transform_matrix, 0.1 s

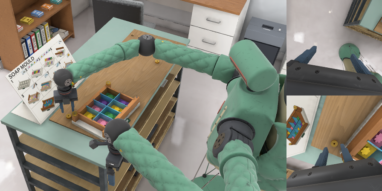R 891 143 69, 1 1 -100, -84 -54 -1, 40. L 467 510 263, 0 0 -100, 0 -100 0, 110. Base. Camera 202 1159 1289, 20 -70 -68, -95 -32 5
right matrix: 0.539 -0.843 0.005 0.891 -0.843 -0.539 0.005 0.143 -0.002 -0.007 -1.000 0.069; gripper: 0.040
left matrix: 1.000 0.001 -0.002 0.467 0.001 -1.000 -0.002 0.510 -0.002 0.002 -1.000 0.263; gripper: 0.110
base: 0.000 0.000 0.000

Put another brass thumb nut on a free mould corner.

right matrix: 0.546 -0.838 0.005 0.891 -0.838 -0.546 0.004 0.144 -0.001 -0.006 -1.000 0.050
left matrix: 1.000 0.000 -0.002 0.467 0.000 -1.000 -0.001 0.510 -0.002 0.001 -1.000 0.263
